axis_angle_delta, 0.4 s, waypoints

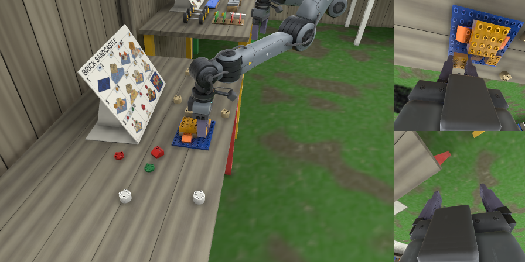R 390 37 140, 0 0 -100, 0 -100 0, 94. L 282 750 61, 0 0 -100, 35 -94 0, 31. Base. Camera -108 1413 660, 42 -67 -62, -85 -53 0

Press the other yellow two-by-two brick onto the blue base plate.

right position: 0.0 0.0 0.0
left position: 0.0 0.1 -2.5; rotation: 0.46 -0.21 -0.86 0.2; gripper: 0.0
base: 0.0 0.0 0.0
